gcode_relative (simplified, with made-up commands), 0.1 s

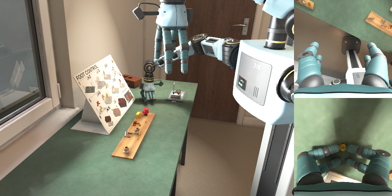R 388 -580 -7, 3 0 -100, -16 99 0, 12, tips 19 -14 109, 19 14 109, -19 13 109, -19 -13 109. L 468 187 452, 0 0 -100, 0 -100 0, 112, tips 19 66 131, 19 -66 131, -19 -66 131, -19 66 131. Base. Camera 629 797 617, -16 -91 -39, -99 16 2

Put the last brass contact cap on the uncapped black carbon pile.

T1 G91 G1 X0.0 Y0.0 Z0.0 A0.0 B0.0 C0.0 S15.2
T1 M100 (middle) 0.0 -1.5 0.0
T1 M100 (ring) 0.0 1.5 0.0
